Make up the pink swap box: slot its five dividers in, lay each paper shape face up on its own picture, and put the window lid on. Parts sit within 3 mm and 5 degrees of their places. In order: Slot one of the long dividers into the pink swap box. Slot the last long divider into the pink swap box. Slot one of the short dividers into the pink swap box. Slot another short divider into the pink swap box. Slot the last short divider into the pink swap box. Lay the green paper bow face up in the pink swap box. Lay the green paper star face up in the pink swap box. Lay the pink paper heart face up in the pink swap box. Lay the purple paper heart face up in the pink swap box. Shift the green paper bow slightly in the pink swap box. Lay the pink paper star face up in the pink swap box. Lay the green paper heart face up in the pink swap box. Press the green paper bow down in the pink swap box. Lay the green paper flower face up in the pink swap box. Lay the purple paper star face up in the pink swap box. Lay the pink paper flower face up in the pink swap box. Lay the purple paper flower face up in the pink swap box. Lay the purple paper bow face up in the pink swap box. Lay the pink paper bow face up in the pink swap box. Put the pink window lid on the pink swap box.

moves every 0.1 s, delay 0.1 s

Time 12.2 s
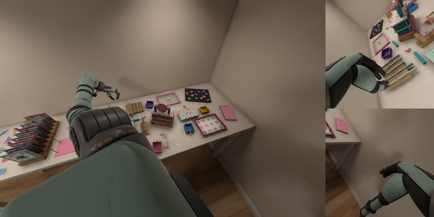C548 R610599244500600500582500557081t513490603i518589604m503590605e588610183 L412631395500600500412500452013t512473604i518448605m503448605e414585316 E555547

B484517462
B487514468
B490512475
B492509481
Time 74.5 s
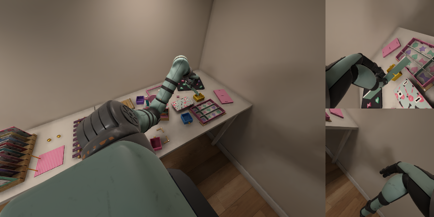C549 R604598241500600500582500557081t513490603i518589604m503590605e606568156 L543606384500600510413505452000t512467604i517457605m503456605e479606328 E555547

L550499481
L545502482501500498500
L539508484502500498500
L529520489
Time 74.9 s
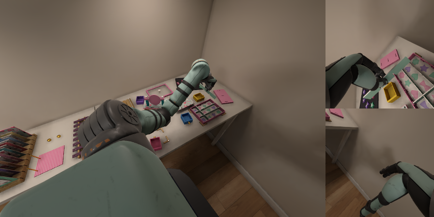C549 R604598241500600500582500557081t513490603i518589604m503590605e606568156 L567608376503599512413508452000t512467604i517457605m503456605e494604325 E555547

L519533493
L508542496
L501546499
L498547500
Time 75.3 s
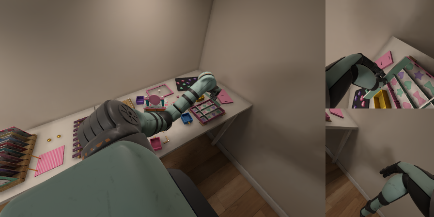C549 R604598241500600500582500557081t513490603i518589604m503590605e606568156 L573626374503599513413509452000t512467604i517457605m503456605e492608321 E555547

L498543500
L498531499
L498519499
L499508499
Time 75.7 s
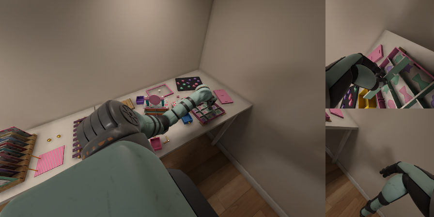C549 R604598241500600500582500557081t513490603i518589604m503590605e606568156 L572640374503599513413509452000t512467604i517457605m503456605e490610319 E555547

hold
L499499500
hold
hold
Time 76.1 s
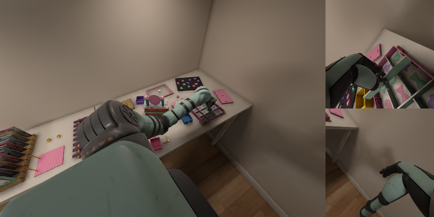C549 R604598241500600500582500557081t513490603i518589604m503590605e606568156 L572642374503599513413509452000t512467604i517457605m503456605e489610319 E555547

L499500500
L499502500
L499504500
L499504500
L499502499
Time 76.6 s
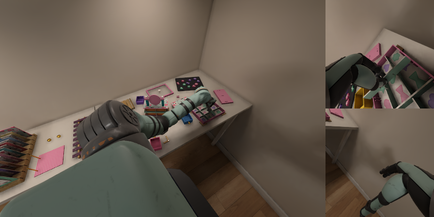C549 R604598241500600500582500557081t513490603i518589604m503590605e606568156 L572643374503599513413509452000t512467604i517457605m503456605e489610319 E555547

L500501498
L500501498498500498500i499508497m501505497
L499502499496500497500
L498503501497500498500
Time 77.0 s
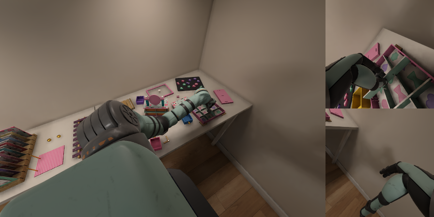C549 R604598241500600500582500557081t513490603i518589604m503590605e606568156 L573645374504599512413509452000t512467604i517457605m503456605e489610318 E555547

L499503501498500499500
L499503500
L499504500499500500500
L499505500
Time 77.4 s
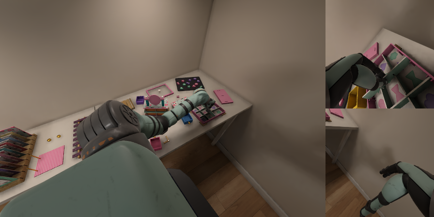C549 R604598241500600500582500557081t513490603i518589604m503590605e606568156 L573647374506599508413509451000t512467604i517457605m504456604e489610319 E555547

L499504500
L499504499
L499504499
L499502500
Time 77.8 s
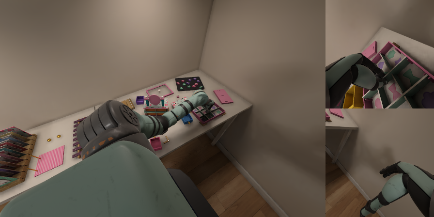C549 R604598241500600500582500557081t513490603i518589604m503590605e606568156 L573650374506600507413509451000t512467604i517457605m504456604e489610319 E555547

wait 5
L499499500
hold
hold
Lt501491497i500506498m500503499
Lt500498499i500502499m500501499
Lt500501500i500499500m500499500
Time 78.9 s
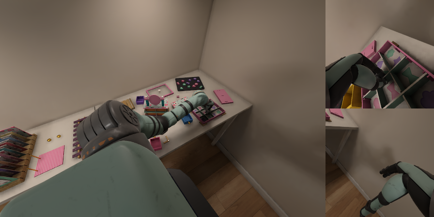C549 R604598241500600500582500557081t513490603i518589604m503590605e606568156 L572651374506600507413509451000t512467604i517457605m504456605e489610319 E555547

Lt500501500i500499500m500499500
Lt500501500i500498500m500498500
Lt500502500i500497500m500497500
Lt500505500i500493500m500495500
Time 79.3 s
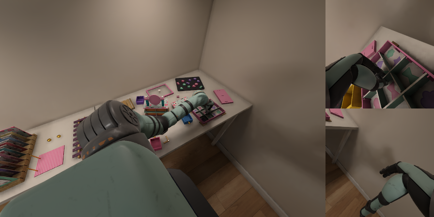C549 R604598241500600500582500557081t513490603i518589604m503590605e606568156 L572651374506600507413509451002t512469604i517455605m504454605e489610319 E555547

Lm500495500
Lt501503500i501495500
Li501498500
L499497499
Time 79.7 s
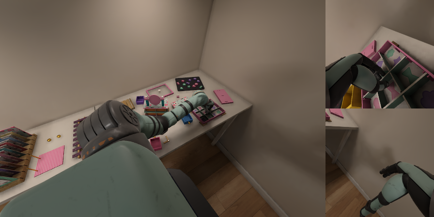C549 R604598241500600500582500557081t513490603i518589604m503590605e606568156 L572651374506600507413509451012t512473604i517449605m504449605e489610319 E555547

L499489499
L499479500m500499501
L499466500499501502500
L500456500498500503500
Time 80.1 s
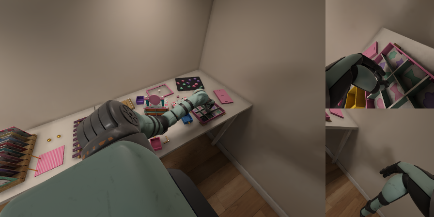C549 R604598241500600500582500557081t513490603i518589604m503590605e606568156 L572646374506600507413509451012t513473604i518448605m504448605e489610319 E555547

L500451500498500502500
L499450500499500502500
L497450500499500503500
L493451502498500503500
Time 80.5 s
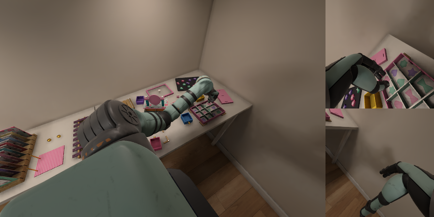C549 R604598241500600500582500557081t513490603i518589604m503590605e606568156 L572626374502600505413505451013t513473604i518448605m504448606e493606323 E555547

L485457505498500502500
L475466509499500502500e500493509
L463481512e489500507
L454492515
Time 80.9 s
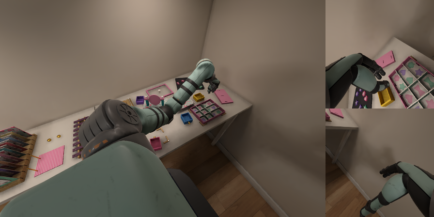C549 R604598241500600500582500557081t513490603i518589604m503590605e605568156 L566608376499600503413501451013t513473604i518448605m504448606e495601328 E555547

L450497517499500500500
L449499518
L448499518
L448499517
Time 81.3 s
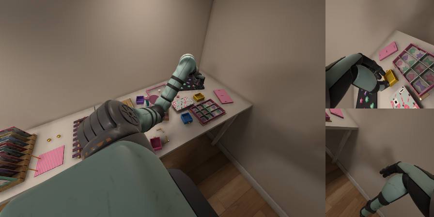C549 R604598241500600500582500557081t513490603i518589604m503590605e606568156 L545606384499600502413500451013t513473604i518448605m504448606e483603330 E555547

L449499517e472501503
L449499517e475499503
L449499517499500500500e473497504
L449499517e473495504
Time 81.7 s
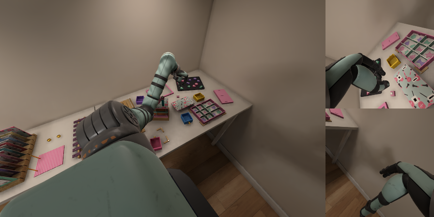C549 R604598241500600500582500557081t513490603i518589604m503590605e606568156 L522606392499600502413500452013t513473604i518448605m504448606e469604332 E555547

L449499516e475494503
L448498514e476494502
L448498511
L448498507500500500500
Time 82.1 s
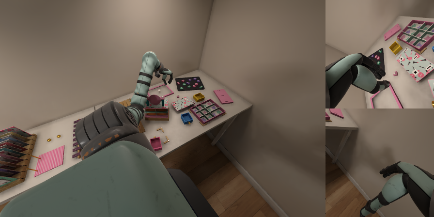C549 R605598241500600500582500557081t513490603i518589604m503590605e606568156 L496607400500600501413500452013t513473604i518448605m504448606e455601333 E555547

L447498503
L446499500e474496495
L446499498e476496494
L446498497e476494494
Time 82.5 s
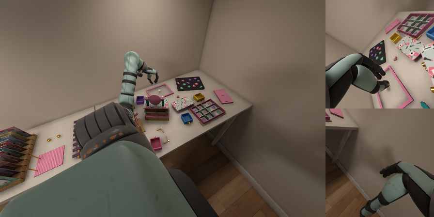C549 R605598241500600500582500557081t513490603i518589604m503590605e606568156 L476606402500600501412501452013t513473604i518448605m504448606e445600331 E555547

L446498497e476492495
L447498497499500501500e477490496
L447498497e479488497
L449500497e481488497
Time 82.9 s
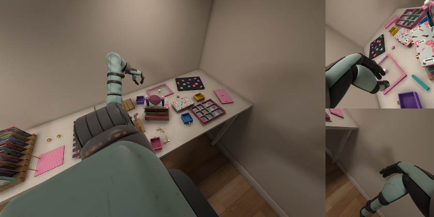C549 R605598241500600500582500557081t513490603i518589604m503590605e606568156 L452606401500600501412500452013t513473604i518448605m504448606e434596329 E555547

L455505497500500500500e486492498
L463514497e493497499
L474527498e501504498
L484538498e508509497
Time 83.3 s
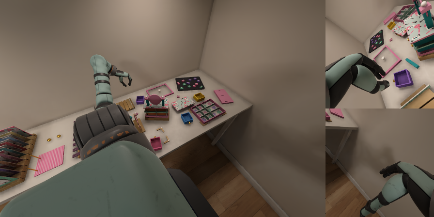C549 R605598241500600500582500557081t513490603i518589604m503590605e606568157 L432610400501600500412501452013t513473604i518448605m504448606e428593328 E555547

L494544499e511513497
L499546499e512513497
L501545498
L501539499
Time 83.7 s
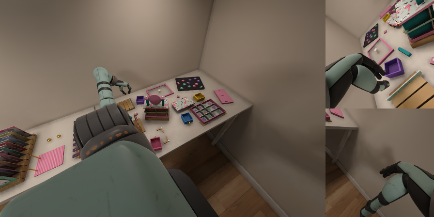C549 R605598241500600500582500557081t513490603i518589604m503590605e606568156 L427632400501600500412501452013t513473604i518448605m504448606e433598326 E555547

L500529499
L500516498
L500506498
hold
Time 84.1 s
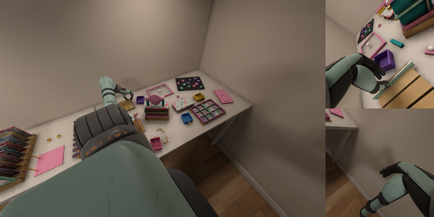C549 R605598241500600500582500557081t513490603i518589604m503590605e606568156 L428644400500600500412500452013t513473604i518448605m504448606e435599326 E555547

hold
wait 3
L500497498
hold
hold
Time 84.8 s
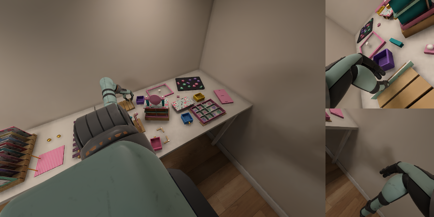C549 R605598241500600500582500557081t513490603i518589604m503590605e606568156 L427643400500600500412500452013t513473604i518448605m504448606e435600325 E555547

L500499499
L500501499
L500503499
L500507499
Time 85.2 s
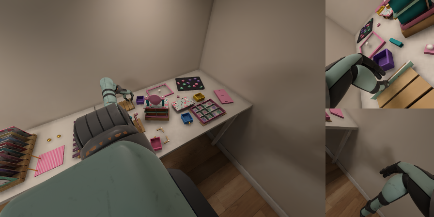C549 R605598241500600500582500557081t513490603i518589604m503590605e606568156 L428644400500600500412500452013t513473604i518448605m504448606e435600325 E555547

L499510498
L499509498
L500505499
L500501499
